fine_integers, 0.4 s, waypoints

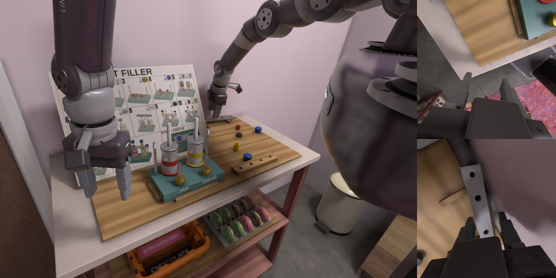R 588 -455 62, 22 -19 -96, 73 -62 29, 47. L 463 190 133, 1 0 -100, -87 -50 -1, 57. Base. Camera 148 371 438, 42 -76 -49, -85 -52 7
58755,-45461,6248,26005,11987,1782,4685,46315,19013,13339,-27180,15667,-94,5706,0,0,0

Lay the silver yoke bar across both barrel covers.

58693,-45394,3523,26006,11993,1777,4685,46331,18997,13327,-27181,15667,-89,5706,-15,8,2
